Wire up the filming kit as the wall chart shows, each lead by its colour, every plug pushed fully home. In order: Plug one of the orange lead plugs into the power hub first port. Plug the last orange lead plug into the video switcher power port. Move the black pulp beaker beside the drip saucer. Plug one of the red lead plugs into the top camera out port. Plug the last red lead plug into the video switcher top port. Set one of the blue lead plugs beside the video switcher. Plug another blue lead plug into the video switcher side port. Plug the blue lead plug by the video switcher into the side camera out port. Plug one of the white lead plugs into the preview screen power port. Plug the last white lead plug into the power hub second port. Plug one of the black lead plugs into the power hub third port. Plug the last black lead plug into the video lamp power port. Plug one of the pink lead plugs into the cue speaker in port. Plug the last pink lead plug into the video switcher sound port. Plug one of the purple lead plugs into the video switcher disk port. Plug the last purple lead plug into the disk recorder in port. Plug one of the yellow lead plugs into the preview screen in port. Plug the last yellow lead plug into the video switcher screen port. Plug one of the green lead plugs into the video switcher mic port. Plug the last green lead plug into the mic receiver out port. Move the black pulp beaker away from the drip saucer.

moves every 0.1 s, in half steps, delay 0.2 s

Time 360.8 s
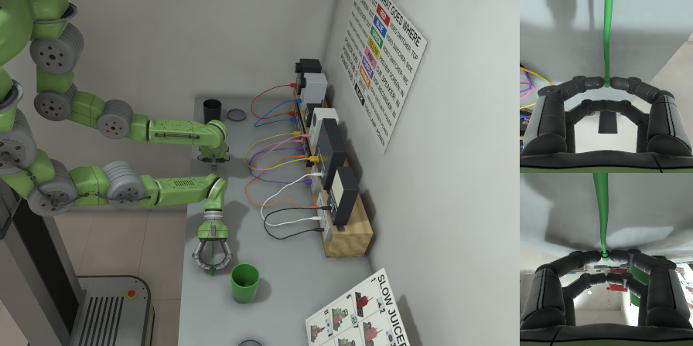C543 R485764423506560420600500507011t518485630i518512630m482508630r482492629e424690436 L476758548497585553400500494006t519511631i518489631m482495630r482505629e402692508

Rt500501501i500501500 Li502513492
Rr500498501 Li503513492
Li503513492
Ri500499500 Li503513492
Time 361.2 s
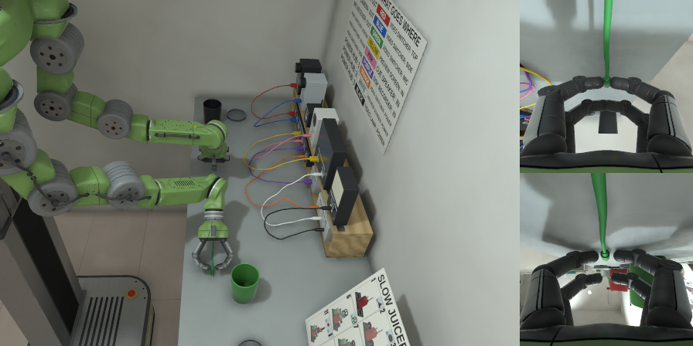C543 R485764423505560420600500507018t518483631i518517630m482514630r482486630e424690436 L476758548497585553400500494006t519511631i518489631m482495630r482505629e402692508

R498496497 Li503513492
Li503513492
R498496497 Li503513492
Li503513492
